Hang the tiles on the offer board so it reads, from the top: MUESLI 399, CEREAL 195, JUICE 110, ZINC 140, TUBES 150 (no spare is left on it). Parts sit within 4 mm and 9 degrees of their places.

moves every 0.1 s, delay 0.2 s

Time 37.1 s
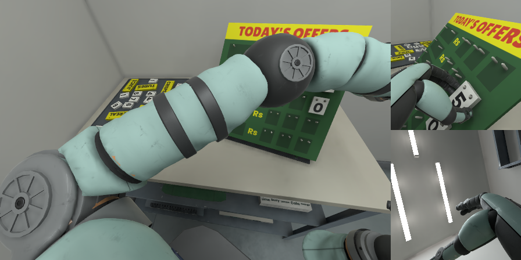C549 R558541255474411539574456448081t513490603i518589604m503590605e559626190 L589568347534564569590500456033t513483604i518438605m503438605e524528299 E539542

Lt500501500i500498500m500498500
L498498499t500502500i500498500m500497500
L497496497t500503500i500497500m500497500
L495493494
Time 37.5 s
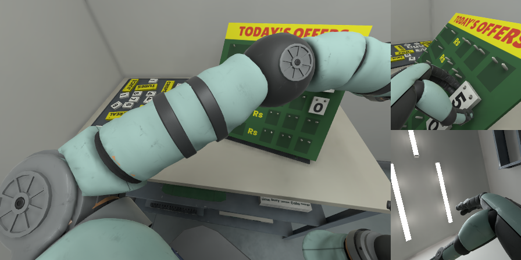C549 R558541255474411539574456448081t513490603i518589604m503590605e559626190 L589568347534564569590500456036t512485604i518436605m503436605e524527299 E539542

L492489489i500499500
L489486486
L482489488497497500500
L473494492494493499500
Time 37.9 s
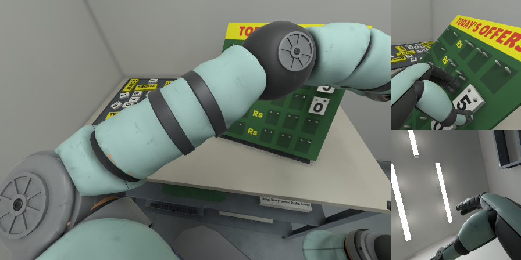C549 R558541255474411539574456448081t513490603i518589604m503590605e559626190 L587565343534564569590500456042t512488604i518434605m503433605e521521299 E539542

L463500495492490497500
L454505498490488497500
L445509502488486496500
L439513504486485495500e458494542
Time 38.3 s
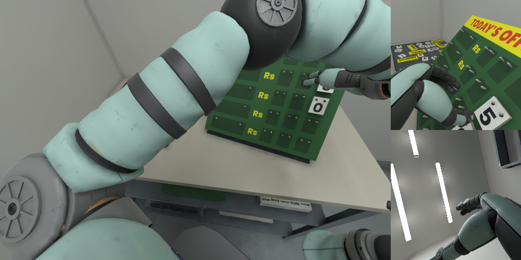C549 R558541255474411539574456448081t513490603i518589604m503590605e559626190 L576563340530568567593495464042t512488604i518434605m503433605e515514304 E539542

L437516507486484496500e454504544
L437517509486484496500
L437518509486485496500
L437518509487485496500
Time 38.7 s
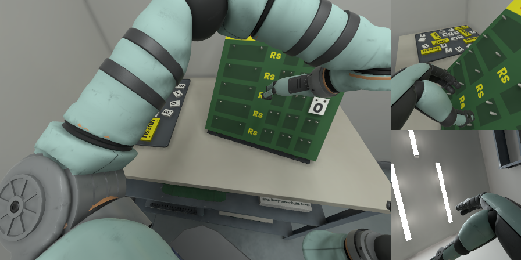C549 R558541255474412539573456448081t513490603i518589604m503590605e559626190 L551570341522578559598483486042t512488604i518434605m503433605e497511322 E539542

L437518510488485497500
L437518510488486497500
L438517510489486497500
L438517510490486497500
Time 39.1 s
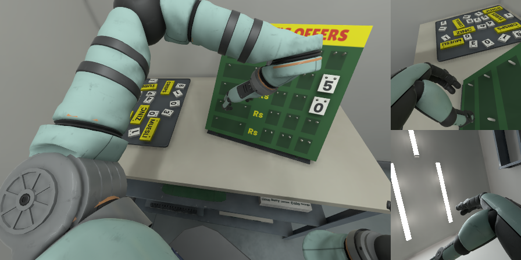C549 R558541255474412539573456448081t513490603i518589604m503590605e560626190 L520579345515588545596476514042t512488604i518434605m503433605e465517337 E539542

L437516510490487498500
L437515509490487498500
L438514509491487499500
L438513509492488499500
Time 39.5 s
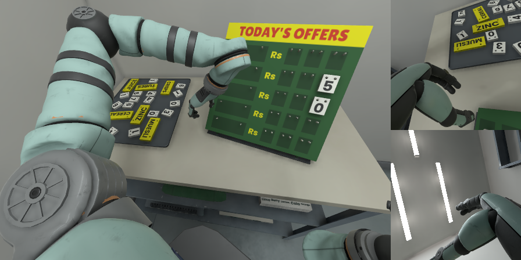C549 R558541255474412539573456448081t513490603i518589604m503590605e560626190 L496586349513593535591475534042t512488604i518434605m503433605e444522338 E539542

L438512508492489499500
L437512507492489500500
L438511506493489501500
L438510506493489501500
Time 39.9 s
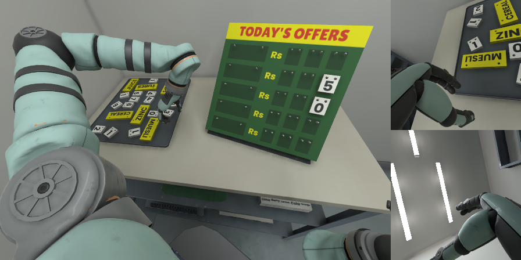C549 R558541255474412539573456448081t513490603i518589604m503590605e560626190 L465594353510597523581479555042t512488604i518434605m503433605e415526326 E539542

L438509506493490501500
L437509505494491502500
L437508505494491502500
L438509504494491503500
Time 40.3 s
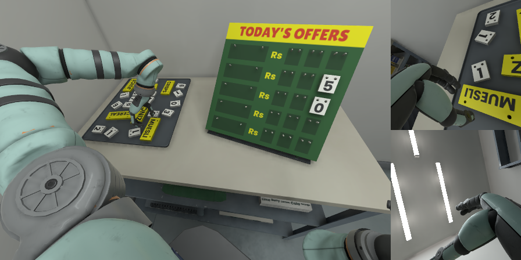C549 R558541255474412539573456448081t513490603i518589604m503590605e560626190 L437599355506599513570486570042t512488604i518434605m503433605e403526316 E539542

L443510503494492503500
L450511502495494503500
L460512501497495502500
L469512500498497502500
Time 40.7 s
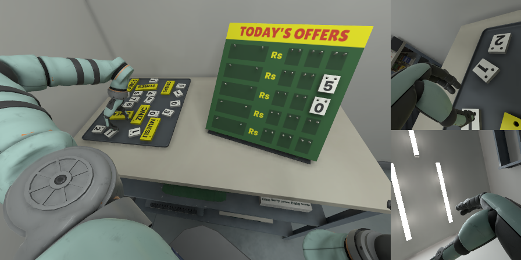C549 R558541255474412539573456448081t513490603i518589604m503590605e560626190 L410604357503600504561495579042t512488604i518434605m503433605e401527313 E539542

L479510500498498502500
L488506499
L495502499
hold
